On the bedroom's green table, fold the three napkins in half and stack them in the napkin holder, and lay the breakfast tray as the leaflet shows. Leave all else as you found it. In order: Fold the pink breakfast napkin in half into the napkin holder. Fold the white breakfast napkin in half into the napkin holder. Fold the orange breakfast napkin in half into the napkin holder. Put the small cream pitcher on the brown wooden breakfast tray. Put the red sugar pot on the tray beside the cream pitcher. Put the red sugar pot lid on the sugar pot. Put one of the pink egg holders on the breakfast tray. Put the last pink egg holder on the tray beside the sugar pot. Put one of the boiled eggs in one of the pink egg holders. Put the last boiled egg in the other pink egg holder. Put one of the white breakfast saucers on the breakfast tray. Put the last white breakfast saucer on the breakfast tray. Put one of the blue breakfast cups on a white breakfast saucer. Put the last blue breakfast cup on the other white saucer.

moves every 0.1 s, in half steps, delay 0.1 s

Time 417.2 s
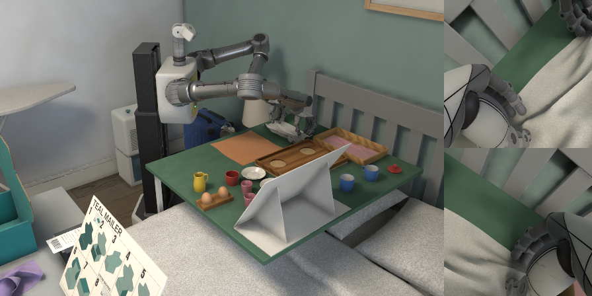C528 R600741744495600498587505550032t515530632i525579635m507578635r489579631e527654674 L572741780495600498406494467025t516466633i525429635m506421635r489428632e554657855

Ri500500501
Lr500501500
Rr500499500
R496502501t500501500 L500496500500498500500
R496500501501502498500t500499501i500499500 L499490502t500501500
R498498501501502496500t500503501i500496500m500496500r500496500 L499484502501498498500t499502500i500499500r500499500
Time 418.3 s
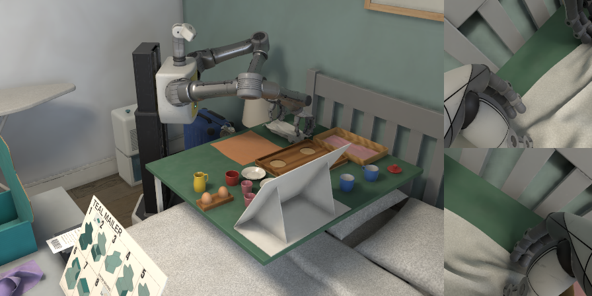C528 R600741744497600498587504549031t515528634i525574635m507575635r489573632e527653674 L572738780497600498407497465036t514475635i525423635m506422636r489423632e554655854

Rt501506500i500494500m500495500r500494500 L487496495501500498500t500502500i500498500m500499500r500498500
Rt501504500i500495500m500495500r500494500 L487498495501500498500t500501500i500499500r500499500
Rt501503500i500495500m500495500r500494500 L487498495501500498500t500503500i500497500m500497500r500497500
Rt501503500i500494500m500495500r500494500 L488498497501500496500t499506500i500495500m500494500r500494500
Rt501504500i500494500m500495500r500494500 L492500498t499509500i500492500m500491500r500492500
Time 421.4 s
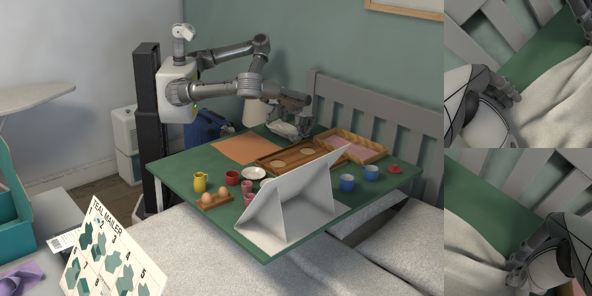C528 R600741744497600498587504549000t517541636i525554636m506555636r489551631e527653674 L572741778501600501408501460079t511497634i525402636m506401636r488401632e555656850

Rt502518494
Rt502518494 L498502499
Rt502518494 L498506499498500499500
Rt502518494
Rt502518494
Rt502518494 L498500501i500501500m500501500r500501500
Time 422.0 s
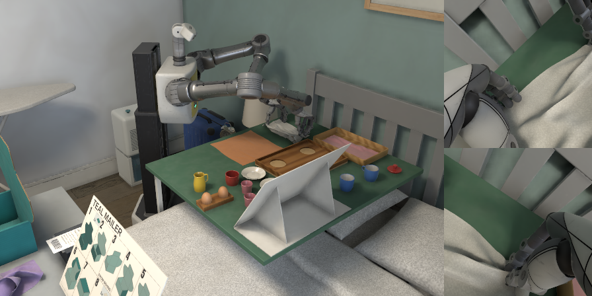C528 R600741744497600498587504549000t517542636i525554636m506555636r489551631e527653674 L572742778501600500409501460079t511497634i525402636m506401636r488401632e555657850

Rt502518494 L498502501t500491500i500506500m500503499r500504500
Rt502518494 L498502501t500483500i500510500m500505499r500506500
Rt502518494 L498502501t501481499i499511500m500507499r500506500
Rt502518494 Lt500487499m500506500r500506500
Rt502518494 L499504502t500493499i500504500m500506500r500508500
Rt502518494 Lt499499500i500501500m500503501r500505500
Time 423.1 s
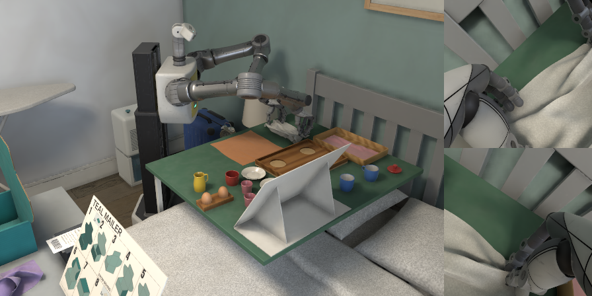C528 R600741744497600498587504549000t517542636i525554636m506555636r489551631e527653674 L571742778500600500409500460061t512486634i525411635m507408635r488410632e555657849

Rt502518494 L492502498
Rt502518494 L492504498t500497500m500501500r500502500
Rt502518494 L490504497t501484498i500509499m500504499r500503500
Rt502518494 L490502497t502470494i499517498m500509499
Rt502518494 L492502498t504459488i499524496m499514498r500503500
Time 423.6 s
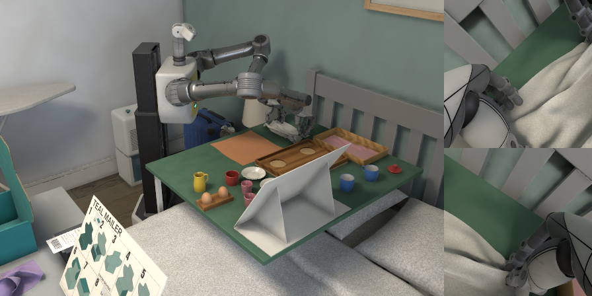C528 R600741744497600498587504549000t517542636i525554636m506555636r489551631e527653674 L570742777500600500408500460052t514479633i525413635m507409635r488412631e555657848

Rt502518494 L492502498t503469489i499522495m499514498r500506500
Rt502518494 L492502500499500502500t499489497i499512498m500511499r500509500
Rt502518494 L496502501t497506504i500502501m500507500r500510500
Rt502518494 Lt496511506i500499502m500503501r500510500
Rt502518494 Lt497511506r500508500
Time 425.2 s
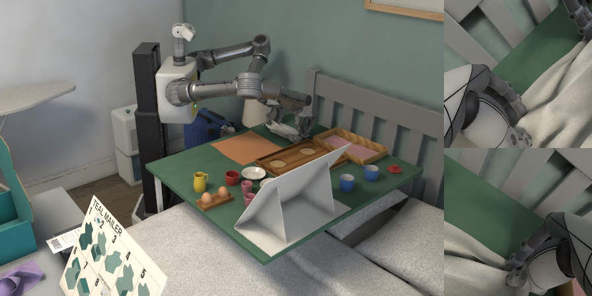C528 R600741744497600498587504549000t517542636i525554636m506555636r489551631e527653674 L569741777500600500408500460030t515472634i525426635m506425635r488426631e555657848

Rt502518494 L499494502
Rt502518494
Rt502518494
Rt502518494 Lt501497500i500503500m500503500r500503500
Rt502518494 Li500501500m500501500
Rt502518494 Lt501492498i500504499m500502499
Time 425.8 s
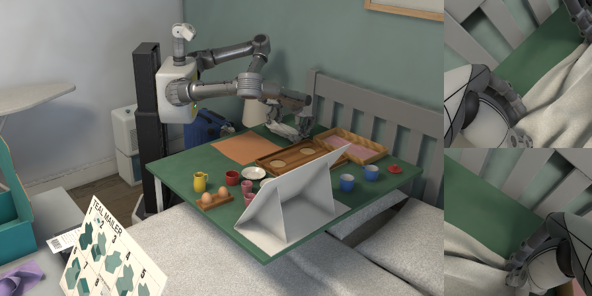C528 R600741744497600498587504549000t517542636i525554636m506555636r489551631e527653674 L569740777500600500408500460028t515471634i525427635m506427635r488427631e555657849

Rt502518494 Lt500499500i500501500m500501500
Rt502518494 Lt500498500i500502500m500502500
Rt502518494 Lt500494499i500503499m500503499r500505500
Rt502518494 Lt500502500i500499500m501500500r500501500
Rt502518494 Lt499503501i500499501r500499500
Rt502518494 Lt500502501i500501501m500502501r500501500
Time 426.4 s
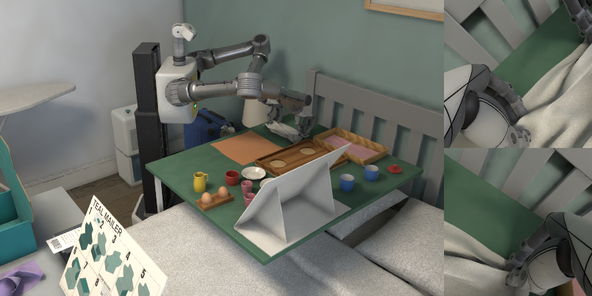C528 R600741744497600498587504549000t517542636i525554636m506555636r489551631e527653674 L569740777500600500408500460021t516467633i525430635m507429635r488430631e555657849

Rt502518494 Lt500501500i500499500m499500500r500503500
Rt502518494 Lt500494499i500503499m500503499r500505500
Rt502518494 Lt500498500i500502500m500502500r500501500
Rt502518494 Lt500497500i500502500m500501500r500499500
Rt502518494 Lt500493498i500504499m500502499r500502500
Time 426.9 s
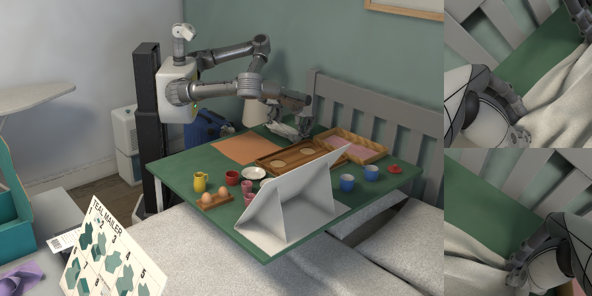C528 R600741744497600498587504549000t517542636i525554636m506555636r489551631e527653674 L569740777500600500408500460018t516466634i525432635m507432635r488433631e555657849

Rt502518494 Lt500502500i500499500m500499500r500499500
Rt502518494 Lt500498500i500502500m500501500r500503500
Rt502518494 Lt499504502i500499501m500500501r500501500
Rt502518494 Lt500499501i500503500m500504500r500502500
Rt502518494 Li500501500m500501500r500503500
Rt502518494 Lt501492498i500504499m500502499r500504500
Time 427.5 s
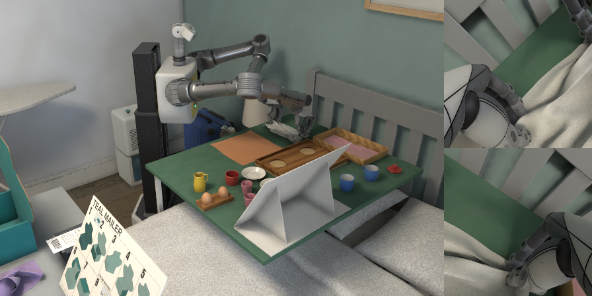C528 R600741744497600498587504549000t517542636i525554636m506555636r489551631e527653674 L569741777500600500408500460014t516465634i525434635m506434635r488435631e555657849

Rt502518494 Lt500498500i500502500m500502500r501500500
Rt502518494 Lt500497499i500501500m500501500r500502500
Rt502518494 Lt500494498i499503499m500502500
Rt502518494 Lt501488496i499506498m500503499r500503500
Rt502518494 Lt501490497
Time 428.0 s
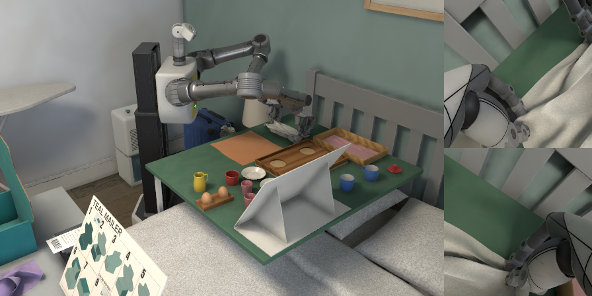C528 R600741744497600498587504549000t517542636i525554636m506555636r489551631e527653674 L569741777500600500408500460001t518455632i524439634m506437634r489439631e555657849

Rt502518494 Lt500494498
Rt502518494 Lt500494498i500504499m500502499r500501500
Rt502518494 Lt500494498
Rt502518494 Lt500494498
Rt502518494 Lt500494498m500502500r500501500
Rt502518494 Lt500494498i499505499
Rt502518494 Lt500494498
Rt502518494 Lt500493498i499505498m500502499r500501500
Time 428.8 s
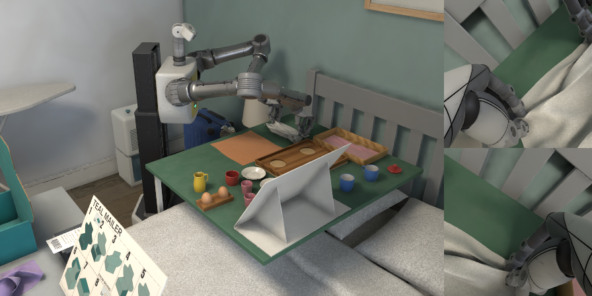C528 R600741744497600498587504549000t517542636i525554636m506555636r489551631e527653674 L569741777500600500408500460000t518454632i524439635m507439634r489442631e555657849

Rt502518494 Lt500493497i499505498m500503499
Rt502518494 Lt500492497
Rt502518494 Lt500493497
R498496501501500498500t502518494 L498496501t500493497
R496492501t502518494 L498492499t500493497
R494484498501500496500t502518494 L496484499500502500500t500493497
R491472496504502493500t502518494 L494476498501506498500t500492497
R487460493504502491500t502518494 L493466496501508496500t500492497
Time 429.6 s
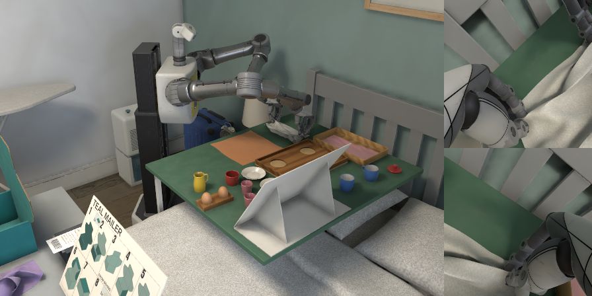C528 R600739743499600499587501549000t517542636i525554636m506555636r489551631e524651673 L569738777500600500408500461000t518454632i524439634m507440634r489442631e554655849

R486452490505502489500t502518493 L493456494501510496500t500492497
R487446488507504487500t502518493 L493452494501510496500t500492497
R484446490507504487500t502518493 L491452494503510497500t500492497
R484446490507502489500t502518494e470474482 L492452492502510499500t500492497e490466499
R485448488505502489500t502518494e470474482 L492452492501510498500t500493497e487466501
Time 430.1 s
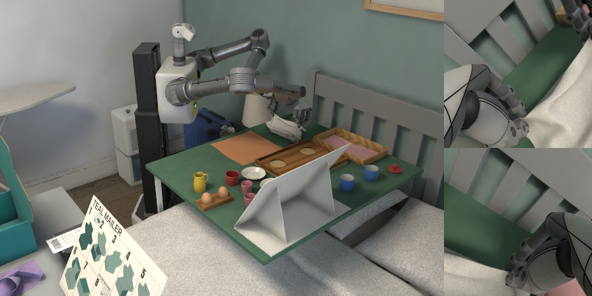C528 R597726740510599505588488546000t517541635i525554636m506554636r489551631e516643666 L567727775503600501405504469000t518454632i524439634m507440634r489442631e552647850

R485448488505504489500t502518494 L489452493501508496500t500493497
R482448489504504491500t502518494 L487452493501506496500t500492497
R482448489504502493500t502518494 L488452491501506498500t500492498
R483448487504502493500t502518493 L488452491501506498500t500492498
R483450487504504493500t502518494 L488454491501504496500t500493497
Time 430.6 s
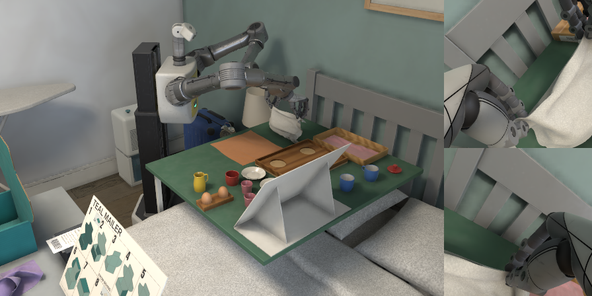C528 R593712737519598510588478543000t517542635i525554636m506554636r489551631e506638660 L565714772506600501403506476000t518454632i524439635m507440634r489442631e549638850

R480448489502504492500t502518494 L488454489501504496500t500492497i499507498r500501500
R480448489502502492500t502518494e466484487 L487452488501504498500t500492497
R483448487504502493500t502518494 L486452490501504498500t500492497
R483450487504504493500t502518494 L486452490501504496500t500492497
R481450487502504492500t502518494 L488452491499504496500t500492497e485470496
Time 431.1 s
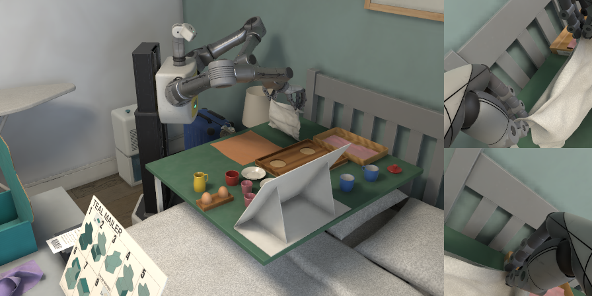C528 R589698733527596512587470540000t517542635i525554636m506554636r489551631e495634656 L562702769509600502402509480000t518454632i524440635m507440634r489443631e545631848

R481450487502502492500t502518494 L488454491501504498500t500492497
R482448489504502493500t502518493 L488452491501504498500t500492497
R483448487504502493500t502518493 L486452490501504496500t500492497
R483448487504502493500t502518494 L486452490501506496500t500492497
R484456490502504494500t502518494 L488458491t500492497
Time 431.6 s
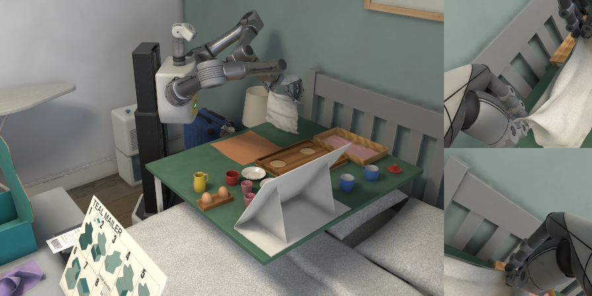C528 R585685729534593515585463536000t517542635i525554636m506554636r489551631e486633651 L559690766512599502402512484000t518454632i524440635m507440634r489443631e540624847

R486464492502504494500t502518494 L491466494499502498500t500492497
R490474497t502518494 L494478498499502498500t500492497
R494484498501500498500t502518494 L496484499t500492497
R496490499t502518494 L496490499t500492497
R498496501t502518494 Lt500492497
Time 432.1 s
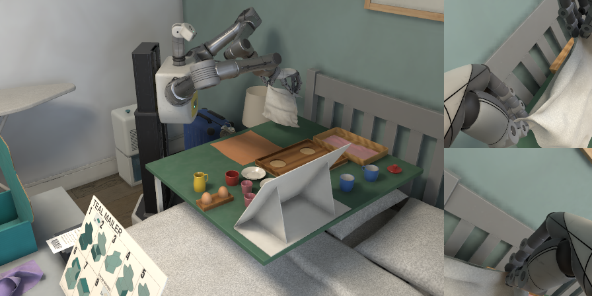C528 R583678727538591515585459534000t517542635i525554636m506554636r489551631e482632649 L558683764513599502402513486000t518454632i524440635m507440634r489443631e538621847

Rt502518494 Lt500492497
Rt502518494 Lt500492497
Rt502518494 Lt500492497
Rt502518494 Lt500492497
Rt502518494 Lt500492497
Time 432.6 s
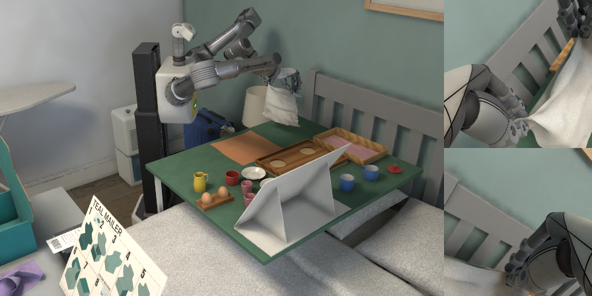C528 R583678727538591515585459534000t517542635i525554636m506554636r489551631e482632649 L558683764513599502402514486000t518454632i524440635m507440634r489443631e538621847

Rt502518494 Lt500492497
Rt502518494 Lt500492497
Rt502518494 Lt500492497
Rt502518494 Lt500492497
Rt502518494 Lt500492497
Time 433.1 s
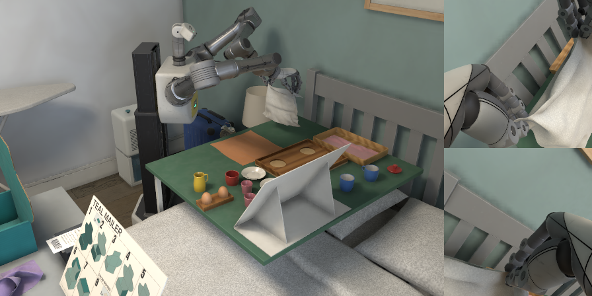C528 R583678727538591515585459534000t517542635i525554636m506554636r489551631e482632649 L558683764513599502402514486000t518454632i524440635m507440634r489443631e538621847

Rt502518494 Lt500492497
R496498501t502518494 L497500503t500492497
R494502500t502518494 L495502503t500492497
R490506499t502518494 L490506499t500492497
R486512498t502518494 L485510496t500492497
R481518495t502518494e487502495 L479514494t500492497
R475522491t502518494 L475518493t500492497
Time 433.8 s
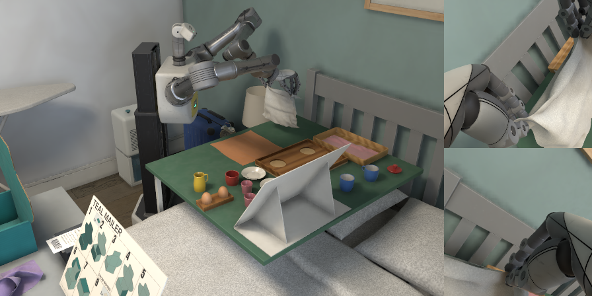C528 R580681725538591515585459534000t517542635i525554636m506554636r489551631e480633648 L555685763514599502402514486000t518454632i524440635m507440634r489443631e539621845

R471522492t502518494 L471522492t500492497
R471524492t502518494 L471522490502502501500t500492497
R473524493t502518493 L473522491t500492497
R475526493t502518493 L475524493500500500500t500492497
R483528495t502518494 L480526497t500492497e503504480
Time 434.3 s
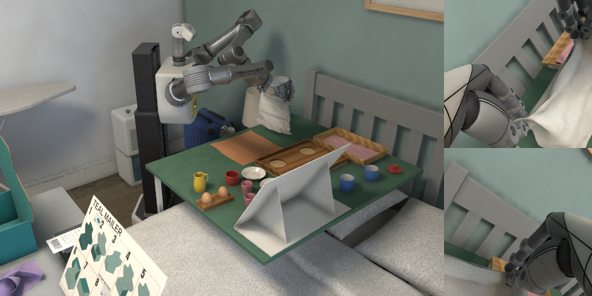C528 R574688722538591515585459534000t517542635i525554636m506554636r489551631e474636645 L548692760514599502402514487000t518454632i524440635m507440634r489443631e539622839

R491532502499498502500t502518494 L489530501t500492497
R500534506499496504500t502518494 L501530504500498500500t500492497
R508536508497494503500t502518494 L508532508t500492497
R513534512497494503500t502518494 L512530511500498500500t500492497
R515528514499496502500t502518494 L513528514t500492497
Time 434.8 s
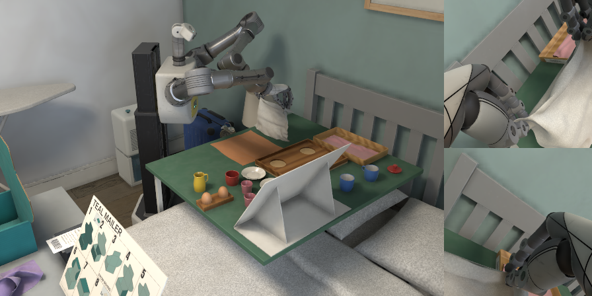C528 R575697723535592516584462538000t517542635i525554636m506554636r489551631e478638645 L549700761514599503402514485000t518454632i524440635m507440634r489443631e542626837

R518524517499496502500t502518494 L517524515501498498500t500492497
R522522518t502518494 L520520518t500492497
R524520519t502518494 L522518518499498498500t500492497
R524518519t502518494 L522518518499498498500t500492497
R524520519t502518494e541502519 L522516518t500492497
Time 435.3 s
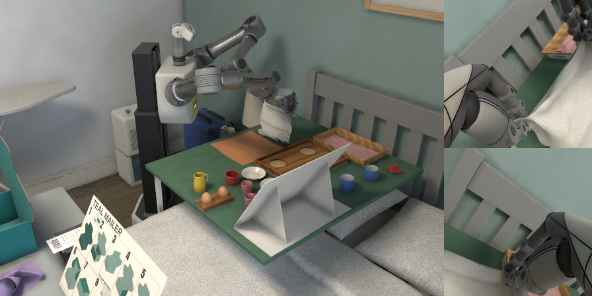C528 R581704728534593516584463539000t517542635i525554636m506554636r489551631e488639649 L555706765515599503402515484000t518454632i524440635m507440634r489443631e545631840

R524520519t502518494e539502518 L522516518501498498500t500492497
R524520519501498498500t502518494 L522518518501496496500t500492497
R524518519t502518494 L523518516t500492497
R525520517t502518494 L523518516t500492497
R524520519t502518494 L520518518499498498500t500492497
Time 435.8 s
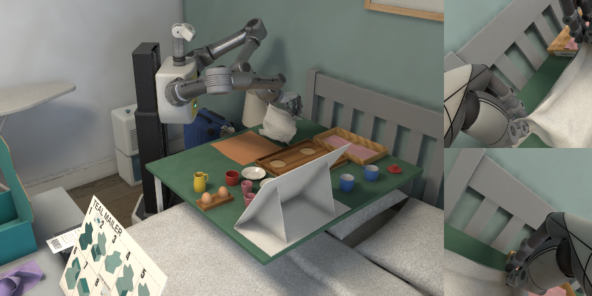C528 R588710732534593517583462540000t517542635i525554636m506554636r489551631e497640653 L561712769516599504403517482000t518454632i524440635m507440634r489443631e547635844

R524520519500498500500t502518494 L520518518499498496500t500492497
R522522518t502518494 L518520517501498496500t500492497
R523522516t502518494 L519520515501498498500t500492497
R522522518499498498500t502518493 L519518515501498498500t500492497
R522522518t502518493 L521520516501498498500t500492497e506512510
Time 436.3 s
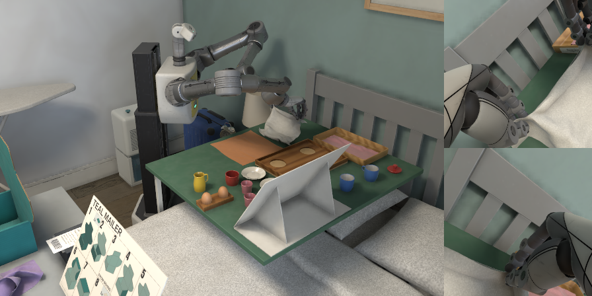C528 R595716737534593517583462542000t517542635i525554636m506554636r489551631e506644657 L567717773519598505404519480000t518454632i524440635m507440634r489443631e549640847

R522522518500498500500t502518494 L521520516499498498500t500492497
R522522518500498500500t502518494 L519518515499498498500t500492497
R522522518t502518494 L518518517501498496500t500492497
R524522519501498498500t502518494 L519516515501498496500t500492497
R524520519t502518494 L519516515t500492497
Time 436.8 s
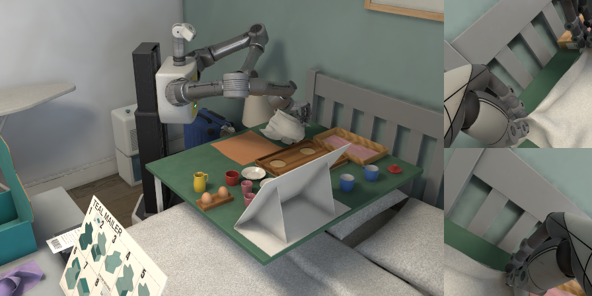C528 R602723741533593518582462543000t517542635i525554636m506554636r489551631e513649661 L573723777521598505405521479000t518454632i524440635m507440634r489443631e551643849

R525520517t502518494 L519516515501498498500t500492497
R522520518t502518494 L519516515t500492497
R522520518500498500500t502518494 L519516513499500496500t500492497
R522522518t502518494 L519516515t500492497
R520518518t502518494 L515514512501498498500t500492497
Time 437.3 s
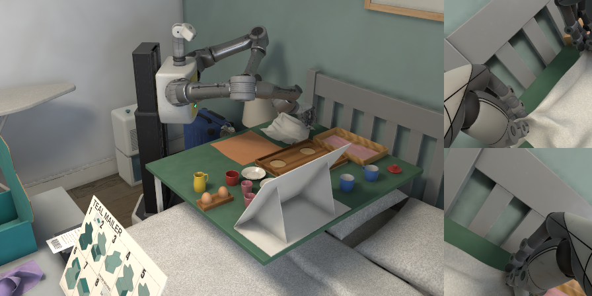C528 R608729746533593518582463544000t517542635i525554636m506554636r489551631e520653666 L579727780523597506405523478000t518454632i524440635m507440634r489443631e552648853

R515514514t502518494 L512512511501498498500t500492497
R510508509t502518494 L508508508t500492497
R507506506t502518494 L505504505t500492497
Rt502518494 Lt500492497
Rt502518494 Lt500492497
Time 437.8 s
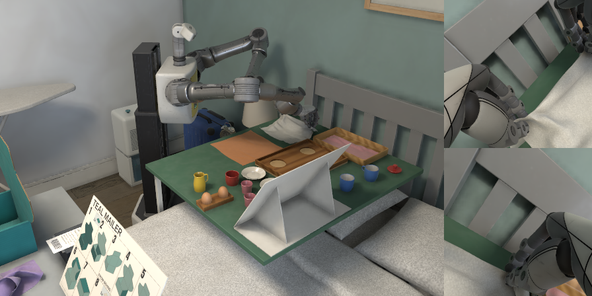C528 R612732748533593518581462544000t517542635i525554636m506554636r489551631e523656669 L582730782523597506406524477000t518454632i524440635m507440634r489443631e552650854

Rt502518494 Lt500492497
Rt502518494 Lt500492497
Rt502518494 Lt500492497
R498500501t502518494 L499500502t500492497
R498502501t502518493 L498502501t500492497
R498506501t502518493 L498506501501498498500t500492497
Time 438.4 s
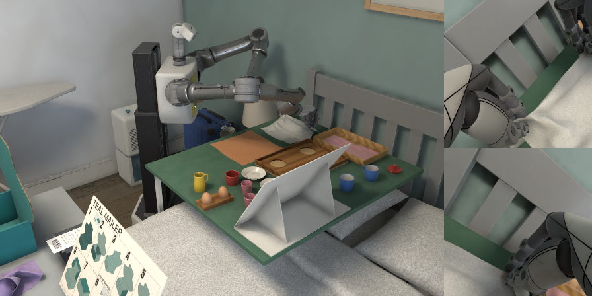C528 R612732748533593518581462544000t517542635i525554636m506554636r489551631e523656669 L582730782523597506406524477000t518454632i524440635m507440634r489443631e553650853

R497510503t502518494 L498512499t500492497
R498514501498498499500t502518494 L496514499501498498500t500492497e505512489
R496514501t502518494 L496516499499498498500t500492497e504510486
R494512500t502518494 L494514498499498498500t500492497
R494510500t502518494 L492512498t500492497
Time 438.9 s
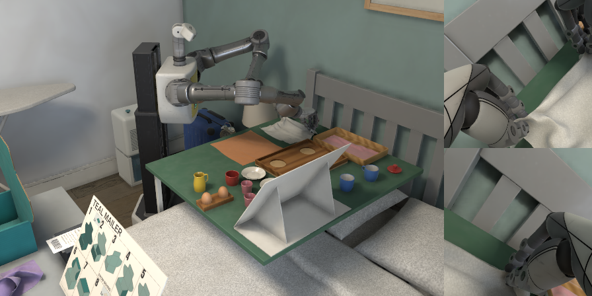C528 R611736748533593518581463545000t517542635i525554636m506554636r489551631e524659668 L581734781525597506407526475000t518454632i524440635m507440634r489443631e553652851

R494508498t502518494 L490512497501500498500t500492497
R492508498t502518494 L490512497t500492497
R492508498t502518494 L491512496501500498500t500492497
R492506498t502518494 L491512496t500492497
R492506498t502518494 L490512497t500492497
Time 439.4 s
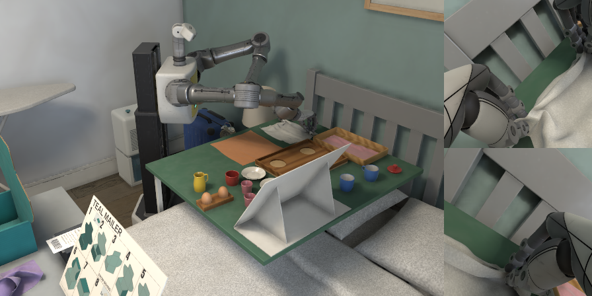C528 R610738747533593518581463545000t517542635i525554636m506554636r489551631e523662667 L579737780527596507407527475000t518454632i524440635m507440634r489443631e555655848

R492508498t502518494 L492512498t500492497
R492506498t502518494 L494510498t500492497
R494504498t502518494 L494506498t500492497
Rt502518494 Lt500492497
Rt502518494 Lt500492497
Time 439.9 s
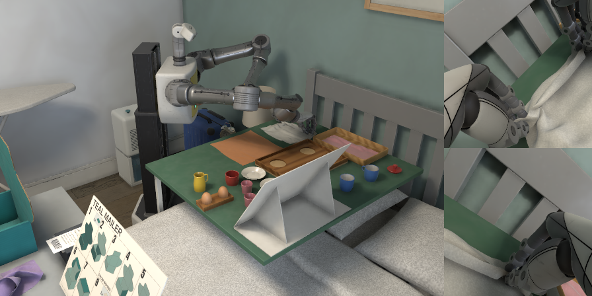C528 R609740746533593518581463545000t517542635i525554636m506554636r489551631e523663665 L578740779527596507407527475000t518454632i524440635m507440634r489443631e555657846

Rt502518494 Lt500492497
Rt502518494 Lt500492497
Rt502518494 Lt500492497
R499498504t502518494 L499498502t500492497
R501498504t502518493 L503498505t500492497
R505498505t502518493 L506500508t500492497
R508498508t502518494 L510500511t500492497
R510498511t502518494 L512498511t500492497
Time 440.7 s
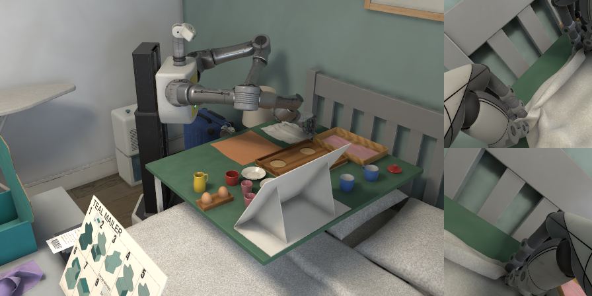C528 R610740747533593518581463545000t517542635i525554636m506554636r489551631e524663667 L579740780527596507407527476000t518454632i524440635m507440634r489443631e555657848

R510498511t502518494 L513496512t500492497
R510498509t502518494 L512498509t500492497
R510498509t502518494 L512498509t500492497
R510498509t502518494 L513498512t500492497
R510496511t502518494 L513498512t500492497e498496508
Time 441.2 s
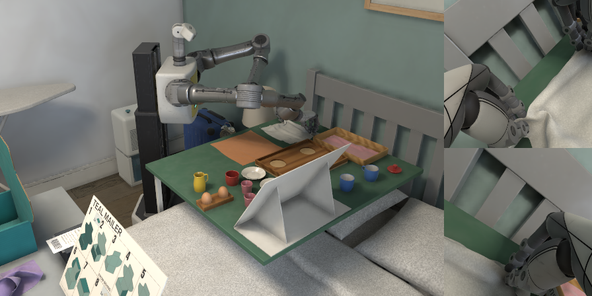C528 R614740749533593518581463545000t517542635i525554636m506554636r489551631e526662670 L583740783526596507407527476000t518454632i524440635m507440634r489443631e555657851

R510496511t502518494 L512498511t500492497
R510496509500502500500t502518494 L512498511t500492497
R508498508t502518494 L510498509t500492497
R505498505t502518494 L507498506t500492497
R501498502t502518494 Lt500492497
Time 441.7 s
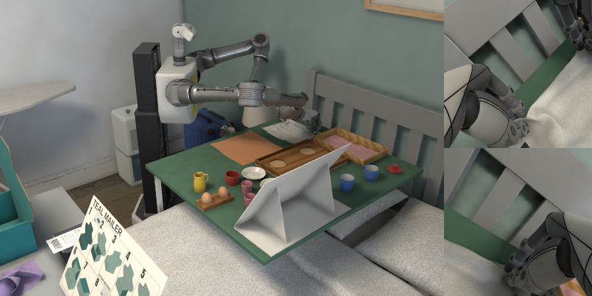C528 R616740751533593518581463545000t517542635i525554636m506554636r489551631e528662673 L587740785526596507407527475000t518454632i524440635m507440634r489443631e554656853

Rt502518494 Lt500492497
Rt502518494 Lt500492497
Rt502518494 Lt500492497
Rt502518494 Lt500492497
Rt502518494 Lt500492497
R496498501t502518494 L494498498t500492497
R492500498499500504500t502518493 L491498496499500504500t500492497
R490500497498500506500t502518493e507466522 L487496493498500506500t500492497
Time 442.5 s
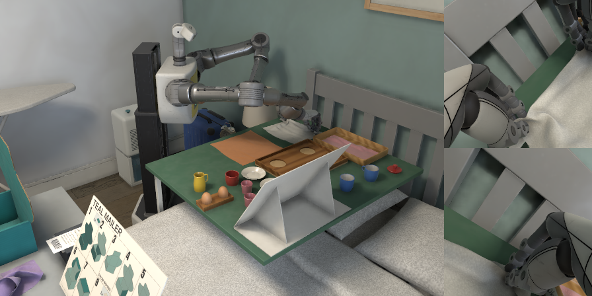C528 R616740751532593517582464545000t517542635i525554636m506554636r489551631e528661673 L586740784525596507407526475000t518454632i524440635m507440634r489443631e554656853

R490498497497500505500t502518494e506462524 L486496492498500508500t500492497
R488496499496498507500t502518494e506466524 L486498492498500508500t500492497
R488498497496500507500t502518494e506470524 L486498492498500508500t500492497
R490498497496500507500t502518494e507466529 L486496492498500506500t500492497
R490500499t502518494e507470529 L487496495498500506500t500492497
